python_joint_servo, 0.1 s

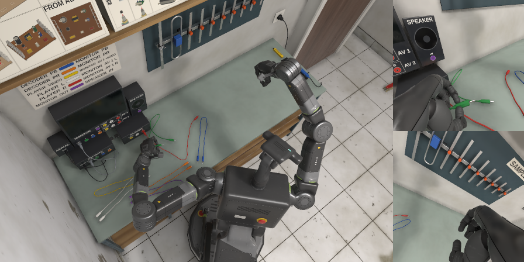R joints 149 -1 -71 45 -83 99 -155, 500 58 527, 0 0 -100, 87 50 0, 8, tips 18 31 106, 18 64 108, 7 43 74, -10 40 66, -22 39 60. L joints 81 139 -96 126 -26 15 145, 287 504 93, 39 -36 -85, -87 -45 -21, 1, tips 18 -35 106, 19 -56 108, 7 -45 63, -10 -43 56, -22 -41 51. Torso joints 136. Base. Camera -344 288 1604, 45 1 -89, 15 -99 6
right.servo_j([2.601, -0.009, -1.241, 0.788, -1.440, 1.721, -2.699])
right.gripper.move(0.008)
right.move_thumb(0.018, 0.031, 0.106)
right.move_index(0.018, 0.064, 0.108)
right.move_middle(0.007, 0.043, 0.074)
right.move_ring(-0.010, 0.040, 0.066)
right.move_little(-0.022, 0.039, 0.060)
left.servo_j([1.414, 2.431, -1.682, 2.206, -0.459, 0.253, 2.539])
left.gripper.move(0.001)
left.move_thumb(0.018, -0.035, 0.106)
left.move_index(0.019, -0.056, 0.108)
left.move_middle(0.007, -0.045, 0.063)
left.move_ring(-0.010, -0.043, 0.056)
left.move_little(-0.022, -0.041, 0.051)
torso.move(0.136)
base.move(0.000, 0.000, 0.000)

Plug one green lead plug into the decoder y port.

right.move_little(-0.021, 0.039, 0.060)
left.servo_j([1.378, 2.490, -1.734, 2.218, -0.398, 0.016, 2.582])
left.gripper.move(0.000)
left.move_thumb(0.019, -0.038, 0.105)
left.move_index(0.020, -0.054, 0.106)
left.move_ring(-0.010, -0.043, 0.057)
left.move_little(-0.021, -0.041, 0.052)
